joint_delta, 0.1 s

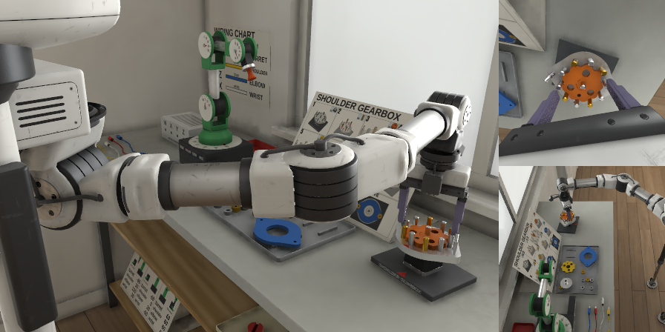R joints 61 94 -87 64 -87 95 -10, 806 -307 118, 0 1 -100, 23 -97 -1, 89. Torso joints 580. Base. Camera -10 -605 538, 67 65 -36, 69 -72 0

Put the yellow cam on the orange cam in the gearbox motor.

R501509505503506508503508 B500500500
